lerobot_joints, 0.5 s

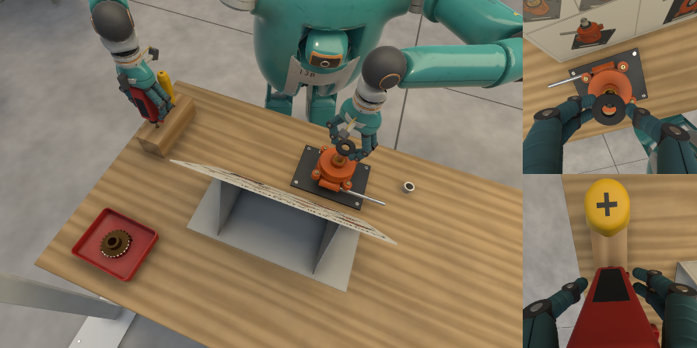R joints 114 131 -102 127 100 -82 -46, 281 -478 143, 1 0 -100, 44 90 1, 62, tips 0 -40 145, 12 39 146, -12 40 146. L joints 108 41 -71 104 -83 92 -48, 422 11 152, 0 0 -100, -70 -71 0, 39, tips 0 29 145, 12 -27 146, -12 -29 146. Torso joints 444. Base. Camera 822 -228 727, -50 5 -87, 4 100 3
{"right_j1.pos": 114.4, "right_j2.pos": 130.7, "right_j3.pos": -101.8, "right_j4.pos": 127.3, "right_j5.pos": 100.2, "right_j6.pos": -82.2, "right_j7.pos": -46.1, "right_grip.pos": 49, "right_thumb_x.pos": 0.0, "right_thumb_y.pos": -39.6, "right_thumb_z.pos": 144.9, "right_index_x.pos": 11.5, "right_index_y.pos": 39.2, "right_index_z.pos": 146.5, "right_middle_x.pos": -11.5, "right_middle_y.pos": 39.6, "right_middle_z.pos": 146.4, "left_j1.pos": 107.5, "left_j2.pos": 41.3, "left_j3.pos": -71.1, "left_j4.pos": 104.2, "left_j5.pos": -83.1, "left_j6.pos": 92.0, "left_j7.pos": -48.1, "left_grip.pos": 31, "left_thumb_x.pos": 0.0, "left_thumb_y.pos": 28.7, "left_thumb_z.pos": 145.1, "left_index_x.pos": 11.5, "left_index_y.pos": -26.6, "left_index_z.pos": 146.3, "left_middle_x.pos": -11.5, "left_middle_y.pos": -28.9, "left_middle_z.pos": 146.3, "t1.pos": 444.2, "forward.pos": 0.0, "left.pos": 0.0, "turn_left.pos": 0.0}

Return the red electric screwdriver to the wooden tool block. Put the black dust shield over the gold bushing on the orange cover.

{"right_j1.pos": 114.4, "right_j2.pos": 130.8, "right_j3.pos": -101.8, "right_j4.pos": 127.2, "right_j5.pos": 100.2, "right_j6.pos": -82.1, "right_j7.pos": -46.2, "right_grip.pos": 50, "right_thumb_x.pos": 0.0, "right_thumb_y.pos": -40.5, "right_thumb_z.pos": 144.9, "right_index_x.pos": 11.5, "right_index_y.pos": 39.6, "right_index_z.pos": 146.5, "right_middle_x.pos": -11.5, "right_middle_y.pos": 39.7, "right_middle_z.pos": 146.4, "left_j1.pos": 106.8, "left_j2.pos": 41.0, "left_j3.pos": -71.5, "left_j4.pos": 104.3, "left_j5.pos": -84.1, "left_j6.pos": 91.3, "left_j7.pos": -48.0, "left_grip.pos": 20, "left_thumb_x.pos": 0.0, "left_thumb_y.pos": 18.3, "left_thumb_z.pos": 142.4, "left_index_x.pos": 11.5, "left_index_y.pos": -20.0, "left_index_z.pos": 144.7, "left_middle_x.pos": -11.5, "left_middle_y.pos": -19.9, "left_middle_z.pos": 144.4, "t1.pos": 444.2, "forward.pos": 0.0, "left.pos": 0.0, "turn_left.pos": 0.0}
